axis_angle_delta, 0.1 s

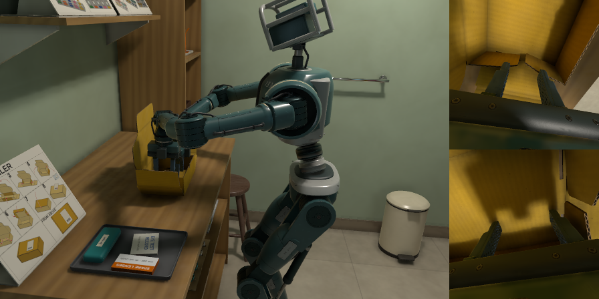R 465 -59 16, 3 0 -100, 4 -100 1, 80. L 478 110 81, 2 0 -100, -100 -3 -2, 47. Base. Camera 112 1383 649, 11 -94 -34, -99 -12 2

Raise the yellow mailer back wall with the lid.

right position: 0.0 -0.2 3.4; rotation: -0.93 0.37 -0.04 0.3
left position: 0.3 -0.3 -1.2; rotation: -0.25 -0.67 0.69 0.5; gripper: 4.6
